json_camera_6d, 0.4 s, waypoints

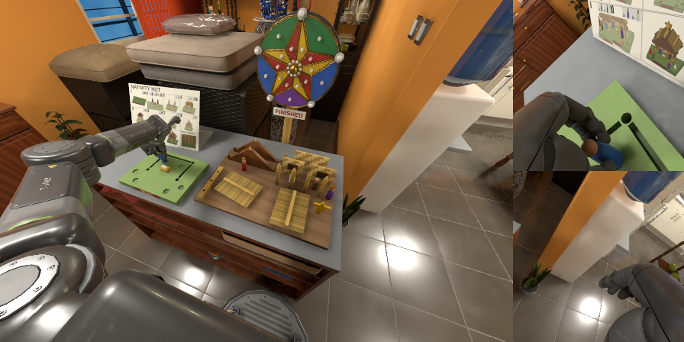R 505 -7 204, 1 68 73, 50 -64 59, 96, tips 15 -12 123, 21 106 124, 4 106 125, -13 107 122, -28 104 102. L -449 -73 814, 0 68 74, 89 34 -31, 16, tips 15 -30 124, 23 -61 125, 6 -61 125, -10 -43 56, -22 -42 51. Base. Head 20 46. Camera 608, 0 -68 -73
{"right": {"position": [0.505, -0.007, 0.204], "rotation": [-0.866, -0.362, 0.346, 0.500, -0.636, 0.588], "gripper": 0.096, "thumb": [0.015, -0.012, 0.123], "index": [0.021, 0.106, 0.124], "middle": [0.004, 0.106, 0.125], "ring": [-0.013, 0.107, 0.122], "little": [-0.028, 0.104, 0.102]}, "left": {"position": [-0.449, -0.073, 0.814], "rotation": [0.465, -0.651, 0.600, 0.885, 0.343, -0.314], "gripper": 0.016, "thumb": [0.015, -0.030, 0.124], "index": [0.023, -0.061, 0.125], "middle": [0.006, -0.061, 0.125], "ring": [-0.010, -0.043, 0.056], "little": [-0.022, -0.042, 0.051]}, "base": [0.000, 0.000, 0.000], "head": [0.349, 0.804]}

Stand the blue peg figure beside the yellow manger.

{"right": {"position": [0.505, -0.007, 0.204], "rotation": [-0.866, -0.363, 0.345, 0.500, -0.636, 0.588], "gripper": 0.096, "thumb": [0.015, -0.012, 0.123], "index": [0.021, 0.106, 0.124], "middle": [0.004, 0.106, 0.125], "ring": [-0.013, 0.107, 0.122], "little": [-0.028, 0.104, 0.102]}, "left": {"position": [-0.450, -0.070, 0.816], "rotation": [0.464, -0.651, 0.600, 0.886, 0.343, -0.314], "gripper": 0.001, "thumb": [0.016, -0.044, 0.120], "index": [0.022, -0.056, 0.123], "middle": [0.006, -0.052, 0.121], "ring": [-0.010, -0.043, 0.056], "little": [-0.021, -0.042, 0.051]}, "base": [0.000, 0.000, 0.000], "head": [0.348, 0.803]}
